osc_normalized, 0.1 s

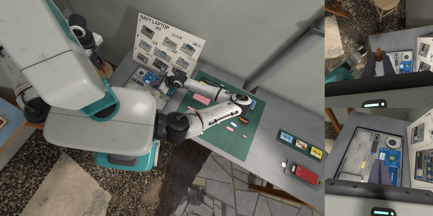R 396 -93 33, 24 64 -73, 94 -35 0, 4. L 369 170 221, 0 1 -100, 92 -39 0, 20. Base. Camera -73 -191 940, 33 1 -95, 12 -99 3

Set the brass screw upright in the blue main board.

[-0.001, -0.003, -0.011, 0.000, 0.000, 0.000, 1.00, 0.000, 0.000, 0.000, 0.000, 0.000, 0.000, 0.85, 0.000, 0.000, 0.000]
